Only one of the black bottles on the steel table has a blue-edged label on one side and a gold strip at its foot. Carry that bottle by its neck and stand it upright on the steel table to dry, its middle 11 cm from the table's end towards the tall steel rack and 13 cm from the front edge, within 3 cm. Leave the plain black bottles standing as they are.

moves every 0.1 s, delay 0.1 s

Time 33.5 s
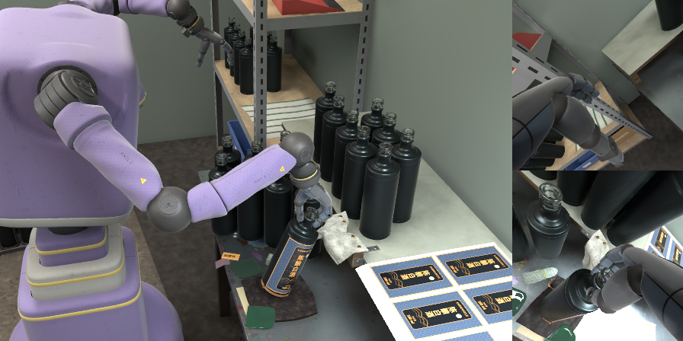C532 R532697518467594492591534522020t519531603i526567606m507567606e459665488 L470670687500600501403500477083t517511604i526408607m507408607e383634729

R493502499501500496500
R490503498501500494500
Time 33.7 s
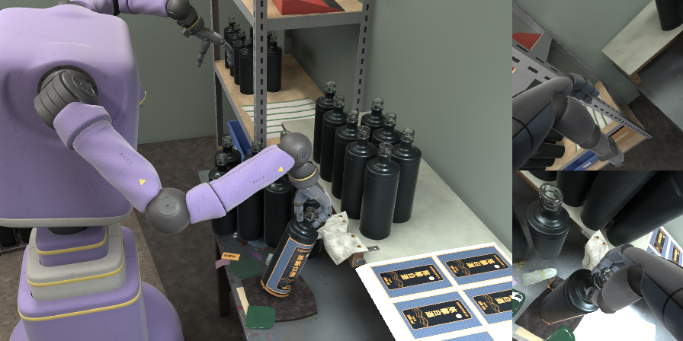C532 R531697518469595493592531522020t519531603i526567606m507567606e458665487 L470670687500600501403500477083t517511604i526408607m507408607e383634729

R487503497502500492500
R485503497502500492500
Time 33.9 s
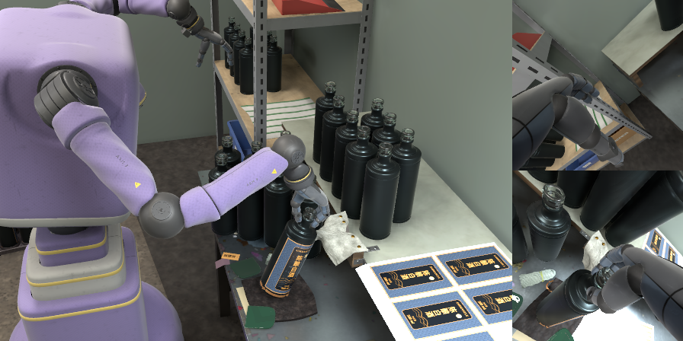C532 R530697518477597494594524523020t519532603i526568606m507568606e453667483 L470670687500600501403500477083t517511604i526408607m507408607e383634729

R483503496501500493500t501520491m500486497
R481503496501500493500
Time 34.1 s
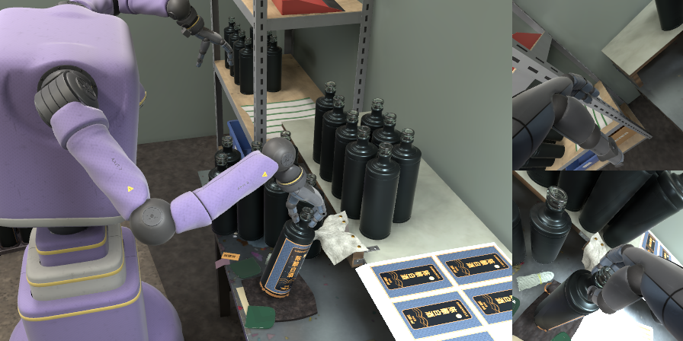C532 R528697518482598496595519523020t519533602i526569607m507569607e451667481 L470670687500600501403500477083t517511604i526408607m507408607e383634729

R480503496501500494500t501517491i500473491m500484496
R478504495501500495500
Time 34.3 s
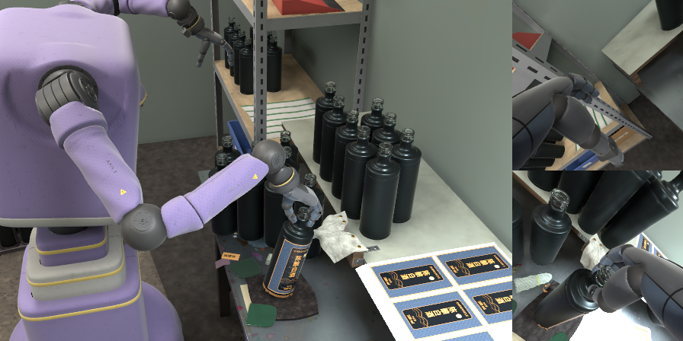C532 R526696517488599497596512524020t519536602i526571607m507571607e447668478 L470670687500600501403500477083t517511604i526408607m507408607e383634729

R475504494501501495500t501515492
R472504493501501494500
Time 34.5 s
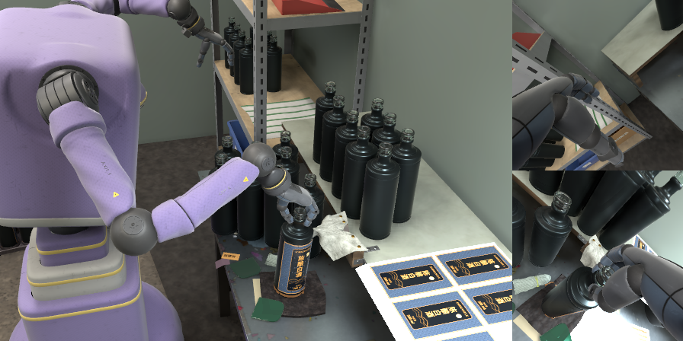C532 R523696516496600499597504524021t519538600i526575607m507575607e440667472 L470670687500600501403500477083t517511604i526408607m507408607e383634729

R471505493501500494500
R482505497501500494500t502522489i500477493m500488498
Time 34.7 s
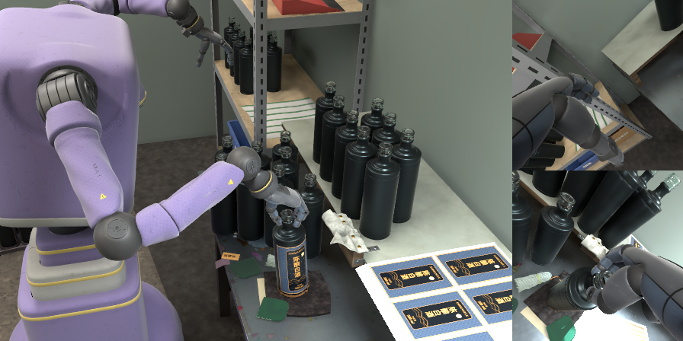C532 R518696515500600500597500523021t519530603i526567606m507567606e436667469 L469669687500600501403500477083t517511604i526408607m507408607e383634729

R490505500501500497500t502525487
R494505501500500499500m500491498
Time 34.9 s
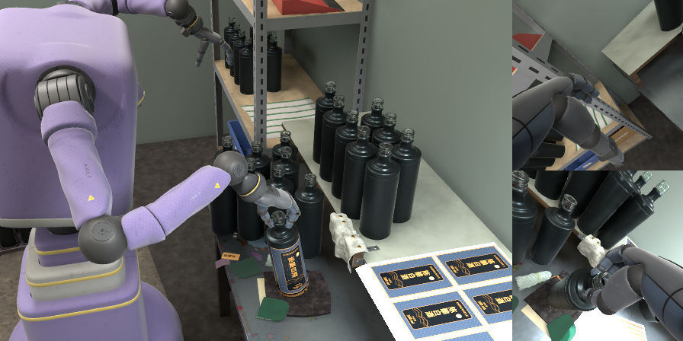C532 R515696514506600501597494523021t519529603i526566606m507566606e430666466 L470670687500600501403500477083t517511604i526408607m507408607e383634729

hold
hold
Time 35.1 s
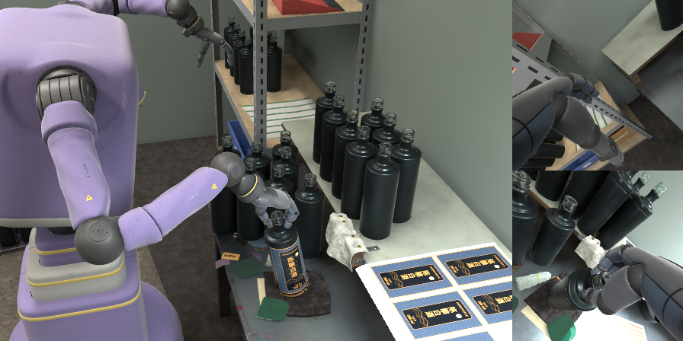C532 R514696514507600501597493523021t520530603i526566606m507566606e429666465 L470670687500600501403500477083t517511604i526408607m507408607e383634729

hold
hold
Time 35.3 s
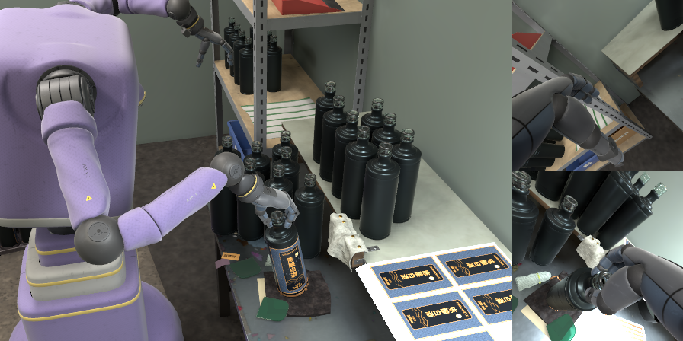C532 R514696514507600501597493523021t520530603i526566606m507566606e429666465 L470670687500600501403500477083t517511604i526408607m507408607e383634729

hold
hold
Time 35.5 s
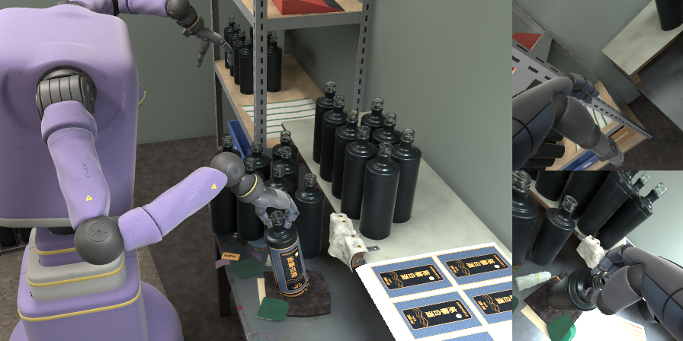C532 R514696514506600501597494523021t520530603i526566606m507566606e429665465 L470670687500600501403500477083t517511604i526408607m507408607e383634729

hold
hold
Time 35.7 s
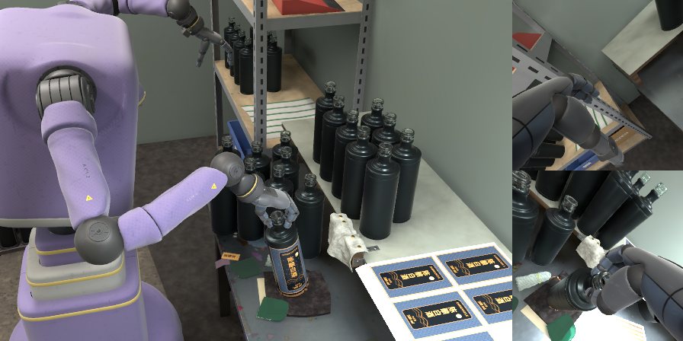C532 R514696514506600501597494523021t520530603i526566606m507566606e429665465 L470670687500600501403500477083t517511604i526408607m507408607e383634729

Rt501526487i500480494
R498504501
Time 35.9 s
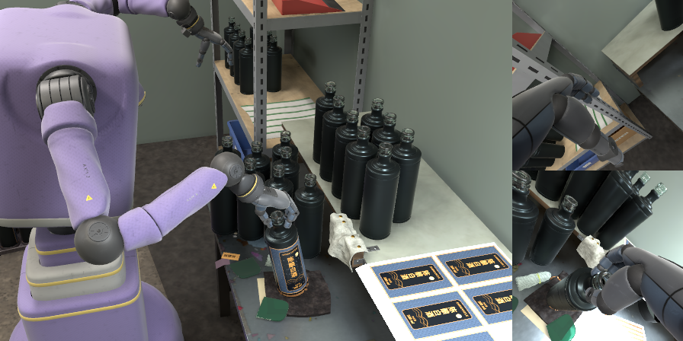C532 R514696514506600501597494524021t520530603i526566606m507566606e429665465 L470670687500600501403500477083t517511604i526408607m507408607e383634729

R498503501500500502500
R499501502500500503500
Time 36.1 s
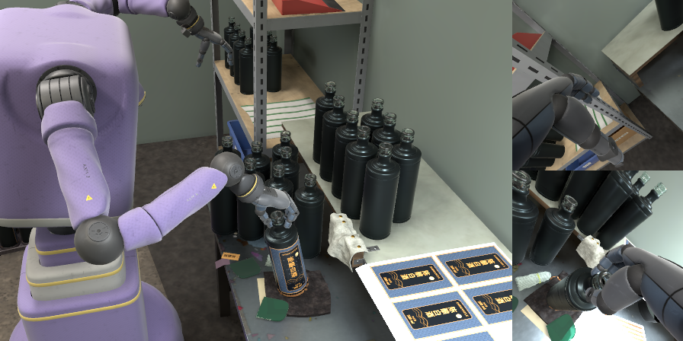C532 R514696514506600501597494523021t520530603i526566606m507566606e429665465 L470670687500600501403500477083t517511604i526408607m507408607e383634729

R499501502499500504500
R499501502498500505500
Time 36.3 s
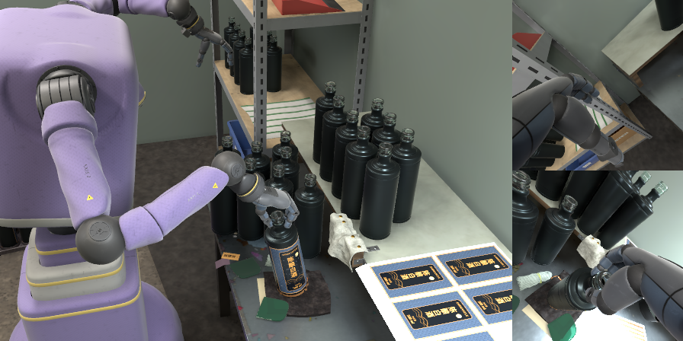C532 R514696514504600501597496523021t520530603i526566606m507566606e430665465 L470670687500600501403500477083t517511604i526408607m507408607e383634729

R499501502498500507500
R500502501498500508500
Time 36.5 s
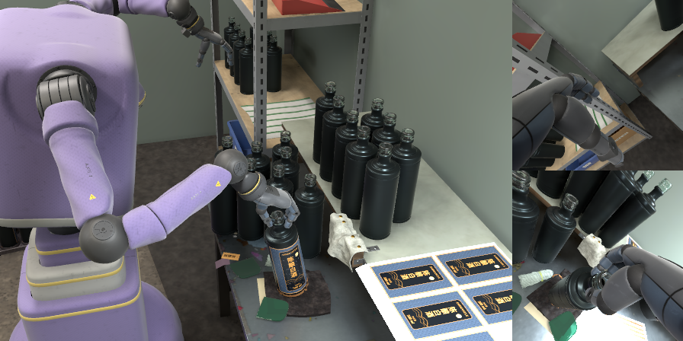C532 R514696514500600499597500523021t520529603i526566606m507566606e432665466 L470670687500600501403500477083t517511604i526408607m507408607e383634729

R500502501498499508500
R499502502498499509500t501527486m500491499
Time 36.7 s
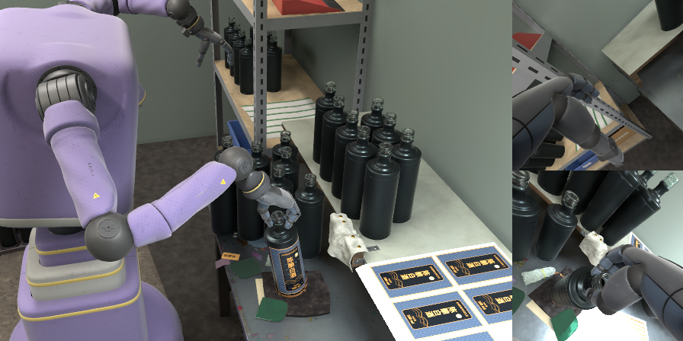C532 R515696514495600498597506524021t520529604i526566606m507566606e435665467 L470670687500600501403500477083t517511604i526408607m507408607e383634729

R498503502498500509500
R498503502498500507500
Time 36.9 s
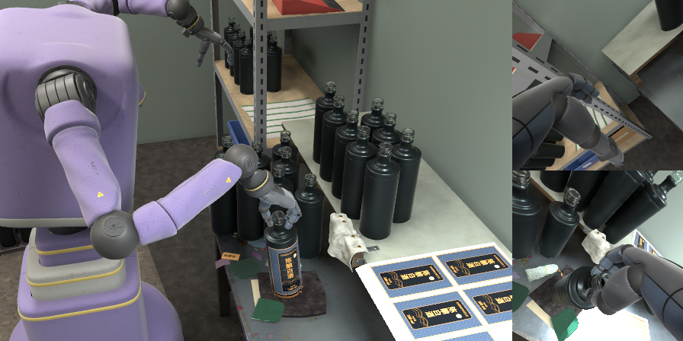C532 R515696514489599497597512523021t520529603i526566606m507566606e437664468 L470670687500600501403500477083t517511604i526408607m507408607e383634729

R499502501
hold
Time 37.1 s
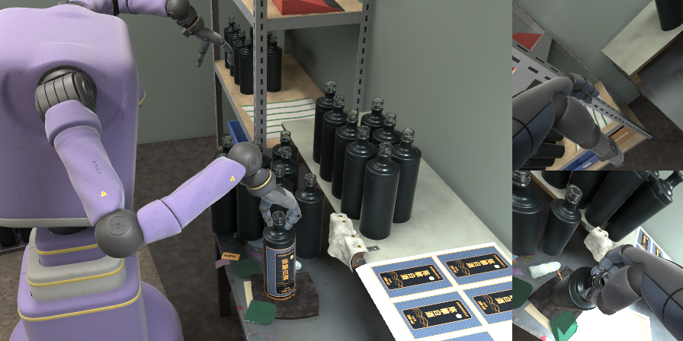C532 R515696514487599496596514523021t520529603i526566606m507566606e438664469 L470670687500600501403500477083t517511604i526408607m507408607e383634729

R498502501500500502500
hold
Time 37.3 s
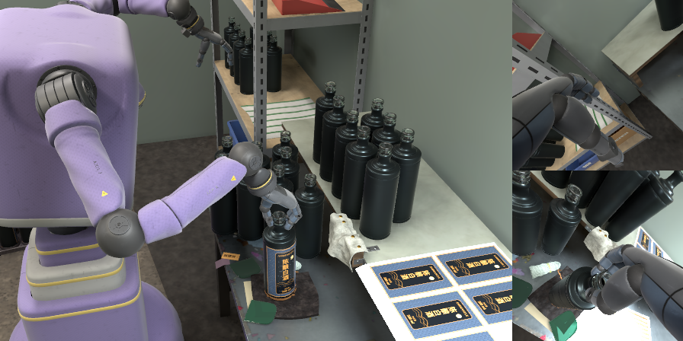C532 R515696514486599496596514523021t520529603i526566606m507566606e438664469 L470670687500600501403500477083t517511604i526408607m507408607e383634729

Rt501527485
hold
R498498501
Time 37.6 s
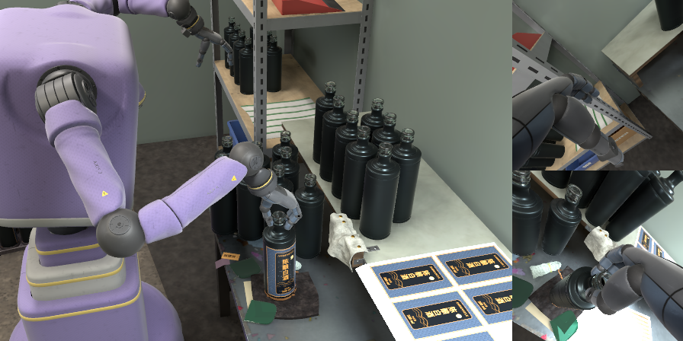C532 R515696514486599497596515523021t520530603i526567606m507567606e438664469 L470670687500600501403500477083t517511604i526408607m507408607e383634729

R498494502
R497484503500500500500
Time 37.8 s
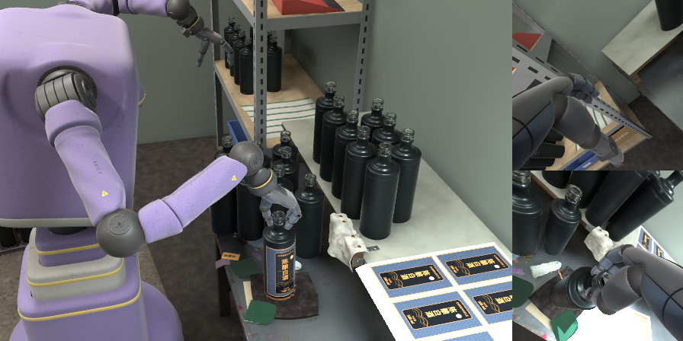C532 R514695514485599496596515523021t520530603i526567607m507567607e438664469 L470670687500600501403500477083t517511604i526408607m507408607e383634729

R498473504500500498500
R498465504
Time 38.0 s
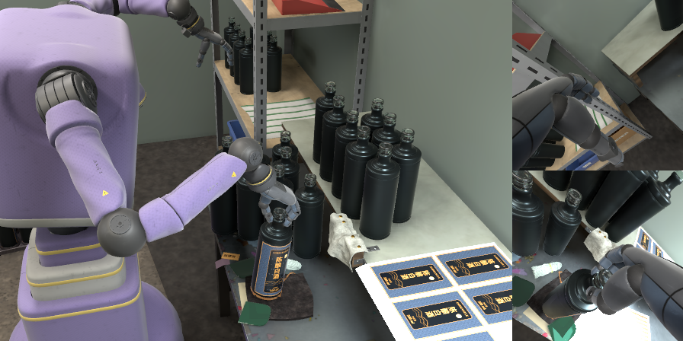C532 R514690514486599496596514523020t520532602i526568607m507568607e439663469 L470670687500600501403500477083t517511604i526408607m507408607e383634729

R498462505500500498500
R498463505501500498500
